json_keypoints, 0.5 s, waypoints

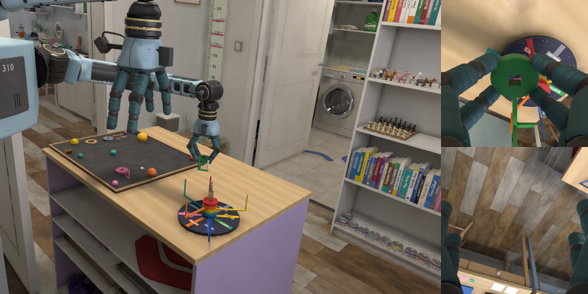R 563 -93 1219, 0 0 -100, 0 100 0, 112, tips 19 -66 131, 19 66 131, -19 66 131, -19 -66 131. L 523 400 949, 0 -1 -100, 99 13 0, 28, tips 19 22 130, 19 -22 130, -19 -22 130, -19 23 130. Base. Camera 867 -644 1400, -25 90 -35, 95 30 9
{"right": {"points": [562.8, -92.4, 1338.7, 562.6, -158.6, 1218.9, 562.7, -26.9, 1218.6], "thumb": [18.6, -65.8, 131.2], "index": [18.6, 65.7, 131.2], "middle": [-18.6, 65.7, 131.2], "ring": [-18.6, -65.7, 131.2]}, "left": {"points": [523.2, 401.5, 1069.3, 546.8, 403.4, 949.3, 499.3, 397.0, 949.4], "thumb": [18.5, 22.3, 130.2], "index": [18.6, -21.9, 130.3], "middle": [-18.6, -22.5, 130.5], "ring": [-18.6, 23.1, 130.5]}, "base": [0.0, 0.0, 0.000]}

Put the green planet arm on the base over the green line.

{"right": {"points": [562.6, -92.7, 1338.4, 562.2, -158.8, 1218.5, 562.3, -27.1, 1218.3]}, "left": {"points": [594.7, 316.2, 1061.5, 604.5, 328.6, 941.4, 585.5, 300.8, 941.7], "thumb": [18.8, 11.9, 127.1], "index": [18.6, -6.5, 125.5], "middle": [-18.6, -6.1, 125.6], "ring": [-18.6, 6.8, 125.5]}, "base": [0.3, -0.1, 0.000]}
